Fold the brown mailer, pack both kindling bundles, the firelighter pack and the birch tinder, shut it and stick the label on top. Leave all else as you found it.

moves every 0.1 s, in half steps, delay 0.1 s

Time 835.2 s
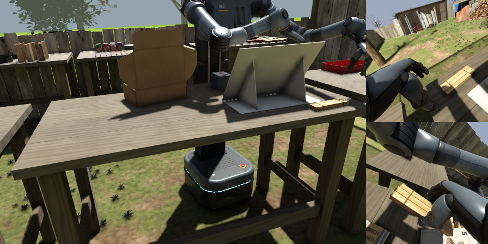C523 R642551592500600503600500495043t517515624i526575625m506575625r485574621e540526552 L688566525465593489489508599080t517502624i528406625m506405625r483405621e667535636

R418434500496524501500 L446574460
R435452501494520503500 L451554477
R463472502497512503500 L469532491
Re499492496 L490510498499498501500
hold
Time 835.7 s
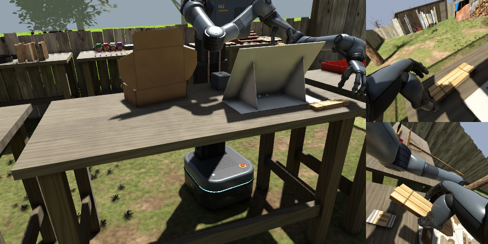C523 R625538592501600500597499477043t517515624i526575625m506575625r485574621e532525548 L677581517466593488489508599080t517502624i528406625m506405625r483405621e660540630

hold
hold
hold
L499498499
R499500501 L499498499
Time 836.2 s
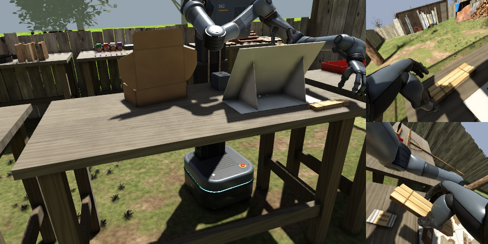C523 R625538592500600500597500477043t517515624i526575625m506575625r485574621e532524547 L677581517465593488488509599080t517502624i528406625m506405625r483405621e660540630

hold
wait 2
L484516498
L470532495t500497500i500503500m500503500r500502500
L468538492i500502500m500501500r500504500
L473534492t500489501i500506501m500503500
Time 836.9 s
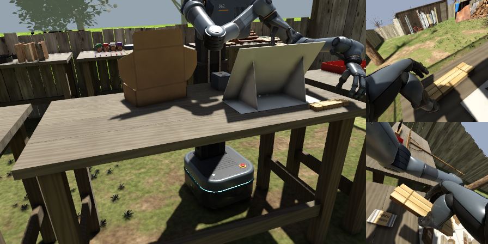C523 R625538593500600500597500477043t517515624i526575625m506575625r485574621e532524547 L673585516465593488488509599078t517501624i528406625m506406625r483405621e658542630

L475530494t500499500i500501500m500501500
L482524495t500492500i500505500m500503500
L489514497t500503499i500499499m500501500
Li500499500
hold
